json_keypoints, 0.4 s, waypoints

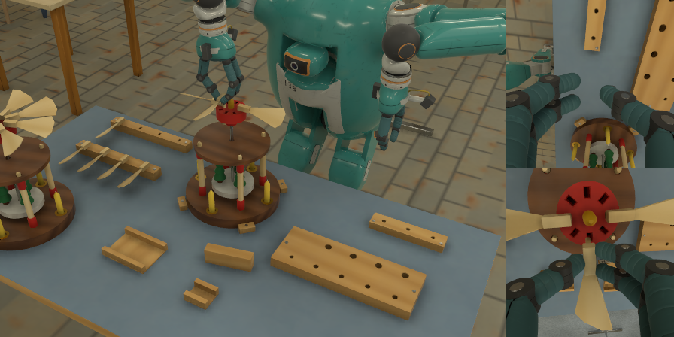R 486 -40 1079, 0 10 -99, -10 99 10, 7, tips 0 -12 144, 12 12 146, -12 12 146. L 369 315 1019, -9 -2 -100, 99 10 -9, 18, tips 0 18 145, 12 -17 146, -12 -16 146. Base. Camera 1414 628 1709, -68 -43 -59, -53 85 0
{"right": {"points": [486.2, -52.1, 1198.6, 487.7, -53.5, 1077.9, 484.9, -26.5, 1080.6], "thumb": [0.0, -12.4, 144.4], "index": [11.5, 12.2, 145.6], "middle": [-11.5, 11.9, 145.8]}, "left": {"points": [379.7, 316.3, 1139.0, 387.7, 316.4, 1017.8, 350.4, 312.6, 1021.2], "thumb": [0.0, 18.2, 145.2], "index": [11.5, -16.8, 146.2], "middle": [-11.5, -16.4, 146.3]}, "base": [0.0, 0.0, 0.000]}

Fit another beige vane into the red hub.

{"right": {"points": [487.6, -42.2, 1191.0, 487.5, -45.7, 1070.7, 485.1, -25.8, 1071.8], "thumb": [0.0, -3.3, 140.4], "index": [11.5, 5.1, 142.6], "middle": [-11.5, 4.8, 142.9]}, "left": {"points": [379.8, 316.4, 1138.7, 387.6, 316.5, 1017.4, 350.5, 312.7, 1020.9], "thumb": [0.0, 18.3, 145.2], "index": [11.5, -16.7, 145.9], "middle": [-11.5, -16.5, 146.2]}}
